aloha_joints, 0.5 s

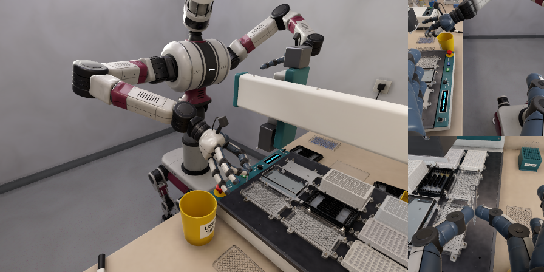R joints 113 67 55 110 22 26 -12, 673 -333 210, 88 20 -42, 23 -97 3, 0, tips 0 -12 144, 23 80 144, 0 6 147, -23 80 144. L joints 150 42 27 106 27 -58 -18, 472 97 390, -10 -94 -33, -99 11 -3, 126, tips 0 76 145, 23 -74 147, 0 -74 147, -23 -74 147. Torso joints 236. Camera 965 -722 566, -67 57 -47, 65 76 -1
[2.610, 0.729, 0.472, 1.843, 0.473, -1.009, -0.314, 1.00, 0.000, 0.076, 0.145, 0.023, -0.074, 0.147, 0.000, -0.074, 0.147, -0.023, -0.074, 0.147, 1.976, 1.172, 0.955, 1.913, 0.391, 0.458, -0.214, 0.00, 0.000, -0.012, 0.144, 0.023, 0.080, 0.144, 0.000, 0.006, 0.147, -0.023, 0.080, 0.144, 0.236]

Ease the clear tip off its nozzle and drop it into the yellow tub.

[2.608, 0.728, 0.473, 1.843, 0.473, -1.008, -0.316, 1.00, 0.000, 0.076, 0.145, 0.023, -0.074, 0.147, 0.000, -0.074, 0.147, -0.023, -0.074, 0.147, 2.241, 1.357, 0.691, 1.939, 0.743, 0.468, -0.688, 0.00, 0.000, -0.002, 0.140, 0.023, 0.078, 0.145, 0.000, -0.009, 0.139, -0.023, 0.079, 0.145, 0.237]
